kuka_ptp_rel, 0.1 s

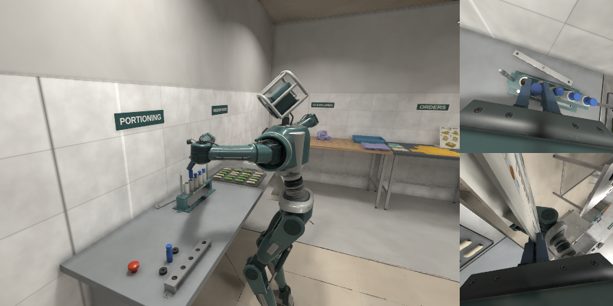R joints 57 121 -86 119 -50 92 -92, 108 -409 188, -40 61 -68, -87 -1 50, 2. L joints 94 41 -93 111 59 -82 -101, 533 153 237, 56 7 -82, 10 -99 -1, 21. Torso joints 421. Base. Camera -157 1169 638, 38 -89 -25, -92 -40 1

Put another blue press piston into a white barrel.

R: GRIP(0.3)
L: PTP_REL {A1 -0.58, A2 -0.80, A3 -0.10, A4 -1.08, A5 -0.33, A6 1.23, A7 -1.18}
L: GRIP(16.6)
